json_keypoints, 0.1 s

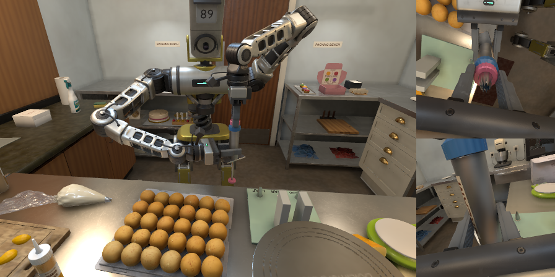R 369 91 189, -9 100 0, 100 9 0, 33. L 370 80 297, 0 0 -100, -100 8 0, 33. Base. Camera 1041 -57 560, -90 6 -44, 7 100 0
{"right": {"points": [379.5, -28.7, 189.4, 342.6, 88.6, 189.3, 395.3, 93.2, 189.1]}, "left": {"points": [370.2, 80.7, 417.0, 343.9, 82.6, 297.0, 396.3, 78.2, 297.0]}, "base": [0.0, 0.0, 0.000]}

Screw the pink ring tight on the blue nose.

{"right": {"points": [379.4, -28.6, 189.9, 358.8, 90.0, 189.7, 378.7, 91.8, 189.7]}, "left": {"points": [371.4, 80.5, 417.1, 362.4, 85.2, 297.1, 379.8, 75.4, 297.1]}}
